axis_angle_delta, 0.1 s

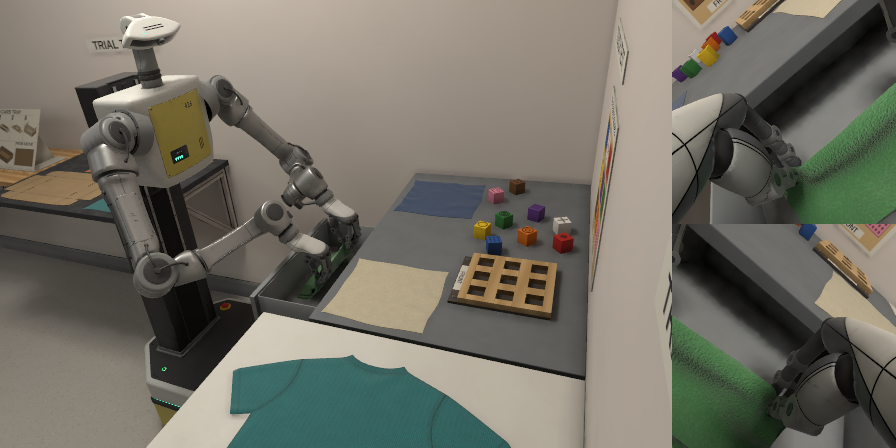R 584 -80 724, 7 0 -100, 99 10 7, 1, tips 16 38 134, 25 55 136, 5 55 137, -11 51 131. L 583 106 724, 7 -1 -100, -99 11 -7, 0, tips 18 -46 133, 26 -60 137, 6 -61 135, -11 -52 131. Base. Camera 1200 -1124 1528, -41 78 -47, 91 41 -11

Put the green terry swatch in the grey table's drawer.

right position: 1.0 0.0 -0.8; rotation: 0.47 -0.88 0.00 1.1; gripper: 0.0; thumb: 0.5 3.8 -1.9; index: -0.4 -2.1 -1.1; middle: 0.0 -1.5 -0.8; ring: 0.0 0.1 0.0
left position: 0.9 0.0 -0.9; rotation: 0.00 -1.00 0.00 0.9; thumb: 0.4 -3.2 -1.7; index: -0.7 2.6 -1.2; middle: 0.0 0.9 -0.5; ring: 0.0 0.0 0.0
base: 0.0 0.0 0.0
